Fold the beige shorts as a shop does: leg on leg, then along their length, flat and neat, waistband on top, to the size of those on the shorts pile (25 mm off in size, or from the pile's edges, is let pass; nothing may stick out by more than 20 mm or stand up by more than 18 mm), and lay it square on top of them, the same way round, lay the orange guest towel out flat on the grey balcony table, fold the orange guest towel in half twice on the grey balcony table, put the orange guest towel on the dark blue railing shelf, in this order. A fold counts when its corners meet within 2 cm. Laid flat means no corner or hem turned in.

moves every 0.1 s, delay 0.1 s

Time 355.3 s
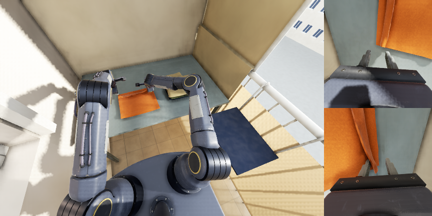C555 R467682433483583554475444579044e535602358 L410663406487591539528541413044e442573318

R496498511
R496499511
R496500511501500501500
R496501511
R497501509501500500500
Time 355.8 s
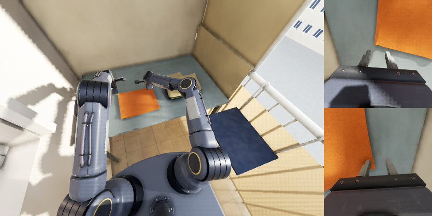C555 R465682440482582555475443578044e530607358 L410663406487591539528541413044e442573318

R498500508501500500500
R498499505
R499498503501500500500
R499499501
hold
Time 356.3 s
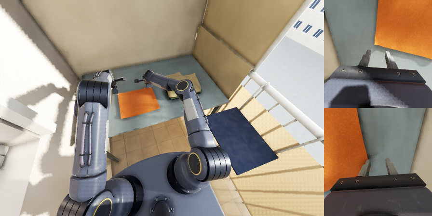C555 R464682444482581555475442577044e526611357 L410663406487591539528541413044e442573318

hold
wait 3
R501498498
hold
hold
hold
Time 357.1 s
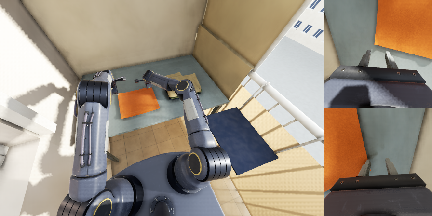C555 R464682444482581556475442577044e526610357 L410663406487591539528541413044e442573318

R500494498500499500500 L500499498
R500489497500498500500 L501499497501499500500
R501482496500496500500 L502498496501498500500
R501478495499494500500 L502499495501497500500
R501478494499492500500 L503499494501496501500
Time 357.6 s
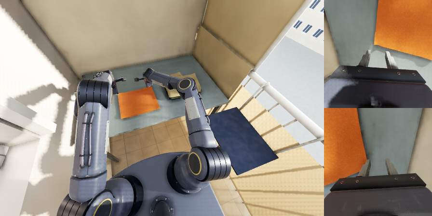C555 R464676443480581554471442576044e528608358 L411663405487591539530541414044e443572317

R500480493499490499500 L504499491501496501500
R499483491499487499500 L506499489501495501500
R498487490498485499500 L506499487502494501500
R498490490498484499500 L507500486502494501500
R498491490499484499500 L506500485502494501500
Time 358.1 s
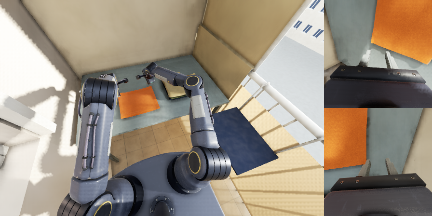C555 R463668439469583546454444569044e535604358 L414663400481590540537544418044e449568315

R497493489499484499500 L507501484502494500500
R497494489498485499500 L507501483502494500500
R498497489498485499500 L507501484501494501500
R498499488499484499500 L508502485501494501500
R499500488500484499500 L508503486501494501500
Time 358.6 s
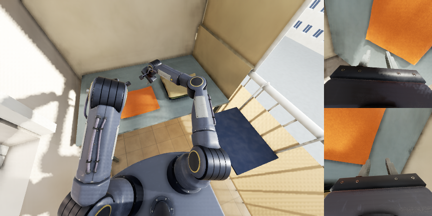C555 R462665434459585533434447554044e539605358 L418664392476588540546547425044e457565311

R499501489500485499500 L507504486501494501500
R499502488499485499500 L507504485501494501500
R499503488499485498500 L507505485501494501500
R499503489499487499500 L506504488501495501500
R499503491500489499500 L505504490500496500500
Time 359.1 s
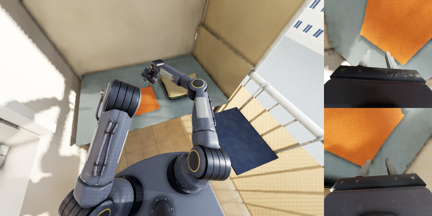C555 R461666428453586520420449533044e541609358 L422666384470587539553550431044e467565308

R500502494500492499500 L504503492500497500500
R499502495500495499500 L502502494
R499501496500497500500
R500499498500499500500
L500499499
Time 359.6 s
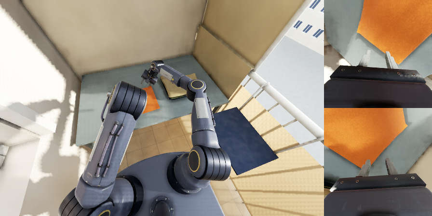C555 R461668426452587514417450524044e540611358 L423668382468587538555550433044e472566307

hold
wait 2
R499502499 L500501499
R499504499 L500504499
R500508498 L500508499
R500511498 L499511499
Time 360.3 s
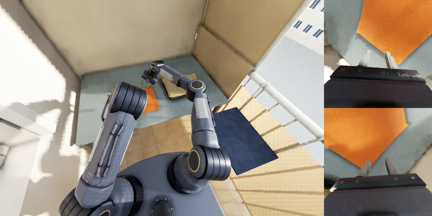C555 R461669426452587514417450524044e540612358 L423669382468587538555550433044e472567307

R500515499 L499515499
R500517499 L500518499
R500518499 L500519499
R500518498 L500518498
R500515498 L500515498
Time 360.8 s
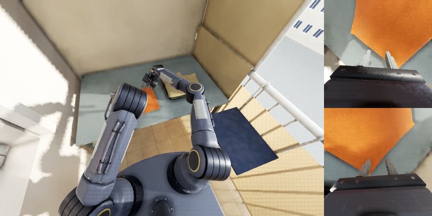C555 R461676426452587514417450524044e539617358 L423676382468587538555550433044e471572311

R500512499 L500512499
R500509499 L499509499
R500505499 L499506499
R501502498500501500500 L499502500500501500500
R502501497500503500500 L498501501500502500500
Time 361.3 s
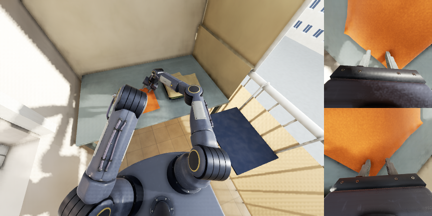C555 R461684426452587514417450524044e538620358 L423684382468587538555550433043e470576313

R504500496500504500500 L497501503500504500500
R505500495500506500500 L495500504501506500500
R507500494500508500500 L494500505501508500500
R508500492500509500500 L493500506500509500500
R508500491500510500500 L494500508500510500500
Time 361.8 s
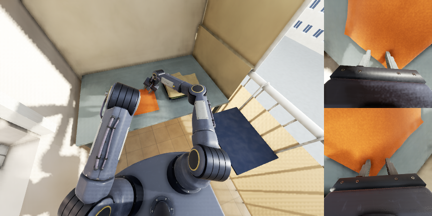C555 R464684425453586518420450532044e544618358 L422684384472587541549550429043e464574315

R507500491500510500500 L495500508500511500500
R507500491500510500500 L494500508500510500500
R507500491500510500500 L495500507501510500500
R507500490500510500500 L495500508501510500500
R507500490499510500500 L496500508500510500500
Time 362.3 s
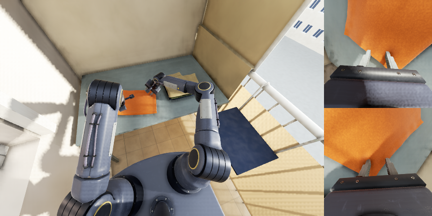C555 R467684421457586526426450545044e552612357 L419684388479587545536550421043e449571317

R507500489499511500500 L496500509500511500500
R506500489500510500500 L496500508500510500500
R505500490500509500500 L497500507501509500500
R504500492500507500500 L498500505501507500500
R502500494500505500500 L498500504500505500500
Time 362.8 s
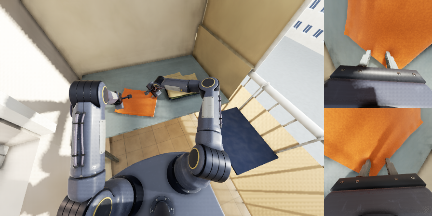C555 R471684416463586534437450559044e555605356 L418684393489587549520550416043e437572317

R502500495500503499500 L499500502500504500500
hold
L499500500
hold
hold
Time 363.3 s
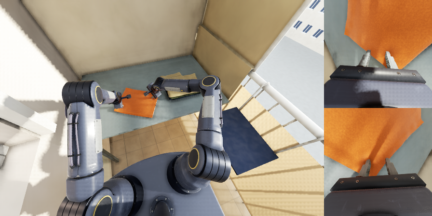C555 R472684414465587536440450562044e555603356 L417684395492587549515550415043e433572317

R500500497500502500500 L500500500500501500500
R501500495500504500500 L499500502500503500500
R502500493500505500500 L499501504500505500500
R503500492500507500500 L499501505500507500500
R504500488500509500500 L500501507500510500500
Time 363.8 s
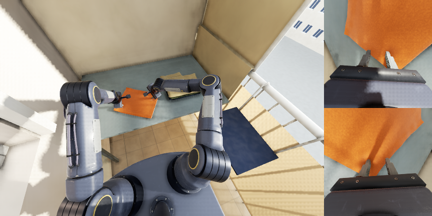C555 R473684413467587538443450565044e555601356 L417684396494587549511550414043e431573317

R504500486500511500500 L499500509501511500500
R504500485500512500500 L500500509501512500500
R504500484500512500500 L501501508500512500500
R504500483500512500500 L501501507500512500500
R503500482500513500500 L501500507500513500500
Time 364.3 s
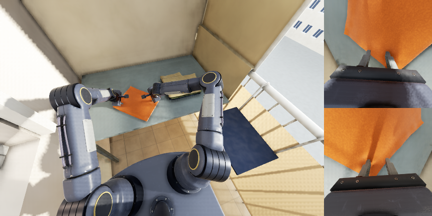C555 R475684406475587543457450575044e554595355 L417684401504587550494550413043e420577317

R502500482500512500500 L502500507501512500500
R502500481500512500500 L504501507501512500500
R502500481500512500500 L506501505500512500500
R501500481500512500500 L506500504500512500500
R501500481500512500500 L506501504500512499500
